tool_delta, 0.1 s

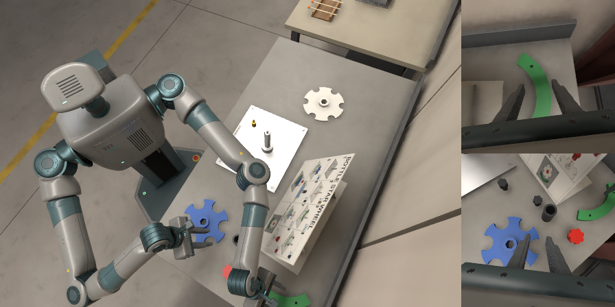R -215 1083 144, 42 90 11, 25 0 -97, 36. L 29 1147 -55, 40 89 -20, -44 0 -90, 64. Base. Camera 1204, -11 91 40, 99 12 0

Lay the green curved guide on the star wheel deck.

R500500500 L498500506501501498500 B500500500
